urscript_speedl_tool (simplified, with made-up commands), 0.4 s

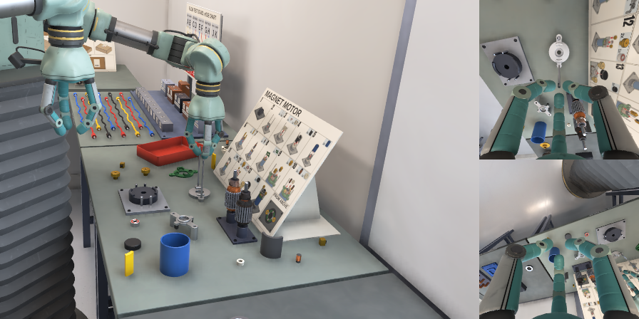R -295 295 887, 0 100 0, 50 0 87, 24, tips 0 -20 147, 17 10 147, -17 10 147. L -55 436 1185, 0 100 0, 76 0 65, 14, tips 0 15 147, 13 -7 147, -13 -8 147. Base. Camera 1378, 3 36 93, 100 -8 0

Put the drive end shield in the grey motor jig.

right: speedl(in_tool([0.000, 0.000, 0.000, 0.00, 0.00, 0.00]), a=5)
right: rq_move(212)
right: set_thumb([0.000, 0.000, 0.000])
right: set_index([0.000, 0.000, 0.000])
right: set_middle([0.000, 0.000, 0.000])
left: speedl(in_tool([0.000, 0.000, 0.123, 0.00, 0.00, 0.00]), a=5)
left: rq_move(228)
left: set_thumb([0.000, 0.000, 0.000])
left: set_index([0.000, 0.000, 0.000])
left: set_middle([0.000, 0.000, 0.000])
set_base([0.000, 0.000, 0.000])
